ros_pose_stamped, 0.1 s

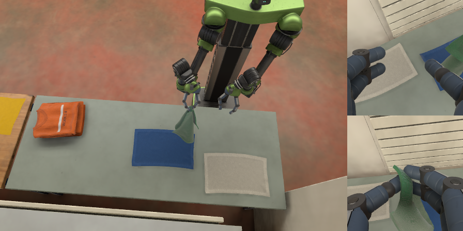R 607 -321 1402, 88 0 -47, 0 -100 0, 0, tips 0 -5 141, 12 7 144, -12 7 144. L 558 -111 1332, 77 -21 -60, -42 -88 -23, 50, tips 0 34 145, 12 -33 147, -12 -33 147. Base. Camera 1185 -385 2599, -40 -2 -91, -8 100 2
right_pose: {position: {x: 0.6065, y: -0.3213, z: 1.4019}, orientation: {x: -0.856, y: 0.002, z: -0.516, w: 0.001}}
right_gripper: {position: 0.0000}
right_thumb: {thumb_x: 0.0000, thumb_y: -0.0054, thumb_z: 0.1411}
right_index: {index_x: 0.0115, index_y: 0.0068, index_z: 0.1441}
right_middle: {middle_x: -0.0115, middle_y: 0.0074, middle_z: 0.1443}
left_pose: {position: {x: 0.5580, y: -0.1106, z: 1.3321}, orientation: {x: -0.860, y: 0.247, z: -0.447, w: 0.004}}
left_gripper: {position: 0.0503}
left_thumb: {thumb_x: 0.0000, thumb_y: 0.0344, thumb_z: 0.1455}
left_index: {index_x: 0.0115, index_y: -0.0332, index_z: 0.1467}
left_middle: {middle_x: -0.0115, middle_y: -0.0330, middle_z: 0.1469}
base: {forward: 0.0000, left: 0.0000, turn_left: 0.000}

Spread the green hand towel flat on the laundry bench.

right_pose: {position: {x: 0.6065, y: -0.3212, z: 1.4021}, orientation: {x: -0.856, y: 0.002, z: -0.516, w: 0.001}}
right_thumb: {thumb_x: 0.0000, thumb_y: 0.0102, thumb_z: 0.1322}
right_index: {index_x: 0.0115, index_y: -0.0069, index_z: 0.1373}
right_middle: {middle_x: -0.0115, middle_y: -0.0069, middle_z: 0.1374}
left_pose: {position: {x: 0.5579, y: -0.1106, z: 1.3322}, orientation: {x: -0.860, y: 0.247, z: -0.447, w: 0.004}}
left_gripper: {position: 0.0509}
left_thumb: {thumb_x: 0.0000, thumb_y: 0.0347, thumb_z: 0.1454}
left_index: {index_x: 0.0115, index_y: -0.0334, index_z: 0.1468}
left_middle: {middle_x: -0.0115, middle_y: -0.0332, middle_z: 0.1472}
base: {forward: -0.0001, left: 0.0000, turn_left: 0.000}
